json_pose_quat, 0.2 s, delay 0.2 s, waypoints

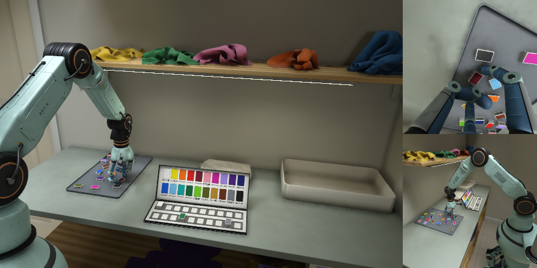R 510 -49 847, -1 0 -100, 13 99 0, 46, tips 0 28 102, 28 16 147, -28 16 147. Base. Camera -494 -592 1476, 91 20 -36, 22 -98 2
{"arm": {"position": [0.510, -0.049, 0.847], "rotation": [0.004, -0.065, -0.998, 0.000], "gripper": 0.046, "thumb": [0.000, 0.028, 0.102], "index": [0.028, 0.016, 0.147], "middle": [-0.028, 0.016, 0.147]}, "base": [0.000, 0.000, 0.000]}

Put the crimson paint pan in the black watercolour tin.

{"arm": {"position": [0.510, -0.047, 0.843], "rotation": [0.004, -0.061, -0.998, -0.001], "middle": [-0.029, 0.016, 0.147]}}
